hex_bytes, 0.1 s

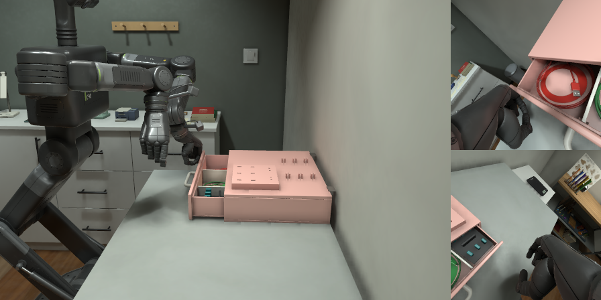R -169 359 1011, -1 96 26, 7 26 -96, 15, tips 18 26 107, 17 68 108, 6 44 74, -10 40 66, -21 39 59. L -119 484 1309, -5 100 -8, -53 -9 -84, 0, tips 17 -39 106, 19 -50 107, 7 -43 68, -10 -41 61, -21 -40 55. Base. Camera 1324, 0 31 95, 100 0 0

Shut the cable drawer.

800800800800800800D918008008008008008008008008008008008008008008008A67A67FC800800800FFF800800800800800800800800800800800800800800800800800800
